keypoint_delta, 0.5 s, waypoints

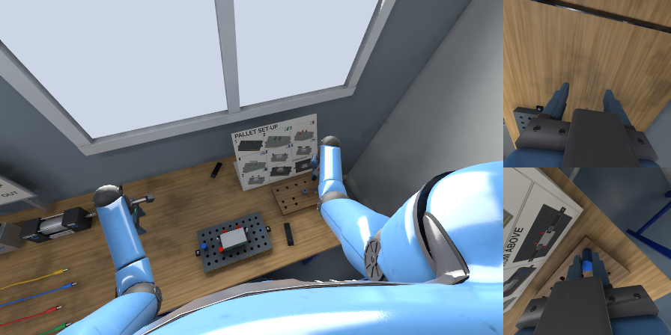R 319 840 544, 0 100 0, 94 0 -35, 21. L -437 779 278, 0 100 0, -32 0 95, 66. Base. Camera 901, 0 82 57, 100 0 0

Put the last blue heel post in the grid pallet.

R481464482519500494480500508 L500500500 B500500500
